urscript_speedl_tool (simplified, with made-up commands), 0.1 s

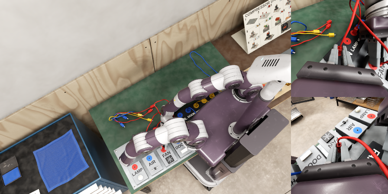R -65 1493 313, -15 56 -81, -98 -1 17, 15. L -171 1484 385, 41 56 72, 87 0 -50, 15. Base. Camera 1554, -11 91 39, 99 12 0

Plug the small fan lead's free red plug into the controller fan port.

right: speedl(in_tool([0.000, 0.000, 0.000, 0.00, 0.00, 0.00]), a=5)
right: rq_move(254)
left: speedl(in_tool([0.000, 0.000, 0.000, 0.00, 0.00, 0.00]), a=5)
left: rq_move(234)
set_base([0.000, 0.000, 0.00])
